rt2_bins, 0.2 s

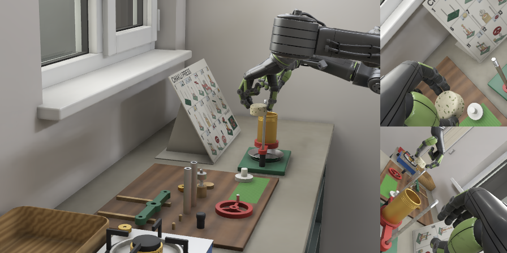R 549 -78 207, 11 58 -81, -15 81 56, 30, tips 15 25 124, 21 69 126, 4 69 125, -12 70 122, -28 72 109. L 421 230 228, 1 1 -100, -99 -13 -1, 42, tips 15 -16 124, 23 -73 125, 6 -74 125, -10 -41 64, -21 -39 57. Base. Camera -393 1657 588, 57 -78 -25, -80 -60 2

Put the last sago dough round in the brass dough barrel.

0 128 128 128 128 128 128 175 128 128 128 128 128 128 128 128 128 128 128 128 128 128 128 142 91 148 129 128 123 153 128 128 128 128 128 128 128 128 128 128 128 128 128 128 128 128 128 128
